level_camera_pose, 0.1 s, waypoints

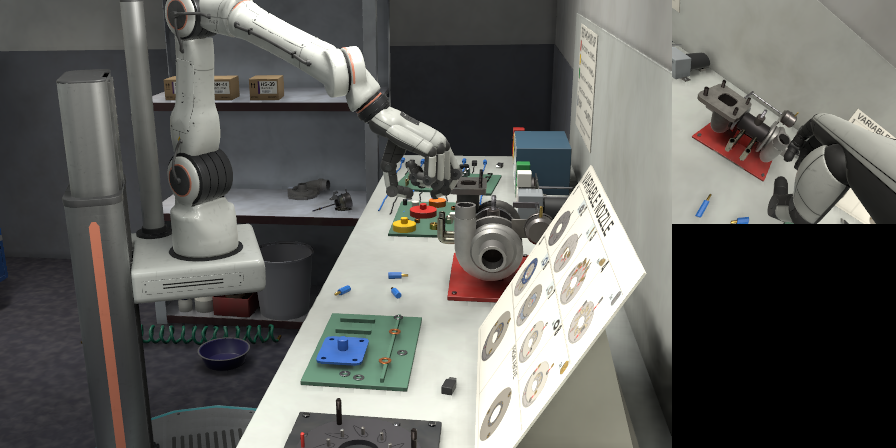R 153 435 1535, 4 100 1, 98 -4 -19, 16, tips 24 40 155, 24 93 156, 9 62 105, -14 57 94, -30 55 84. Base. Camera 1450, -1 30 95, 100 3 0
R538609634504600501598496481016t500500500i500500500m500500500r500500500l500500500 B500500500

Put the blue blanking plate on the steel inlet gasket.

R528616615502600502598499481016i501500500r500501499l501500500
